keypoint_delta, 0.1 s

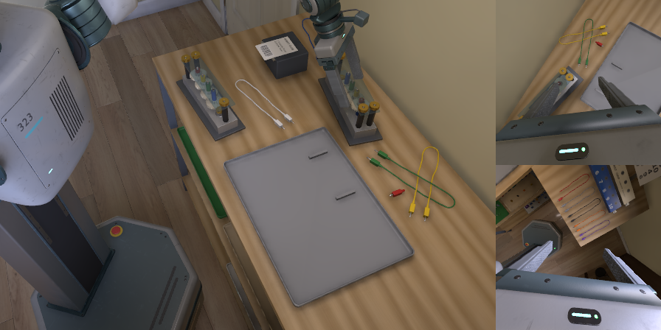R -312 562 39, 0 100 0, -26 0 -97, 128. L 243 810 836, 38 90 -18, -43 0 -90, 99. Base. Camera 1789, -2 80 59, 100 2 0

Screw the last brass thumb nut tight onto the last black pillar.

R500500500500499500500499500 L480486493498500501498501500 B500500500
